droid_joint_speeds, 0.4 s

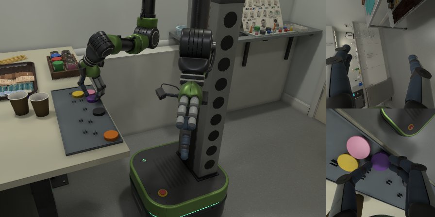R joints -40 0 105 -41 -100 -102, 417 -29 783, 0 0 -100, -68 74 0, 37, tips 0 -27 146, 12 26 146, -12 26 146. L joints 58 -9 134 0 -102 0, 323 600 952, 48 75 -46, -25 -38 -89, 126, tips 0 75 145, 12 -74 147, -12 -74 147. Torso joints 588. Base. Camera 573 1020 1306, -36 -79 -50, -91 41 3

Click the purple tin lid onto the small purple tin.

[0.00, 0.00, 0.00, 0.00, 0.00, 0.00, 0.80, 0.000, 0.017, -0.005, 0.000, -0.018, -0.001, 0.000, -0.016, -0.002, 0.00, 0.00, 0.00, 0.00, 0.00, 0.00, 0.00, 0.000, 0.000, 0.000, 0.000, 0.000, 0.000, 0.000, 0.000, 0.000, 0.000, 0.000, 0.000, 0.000]
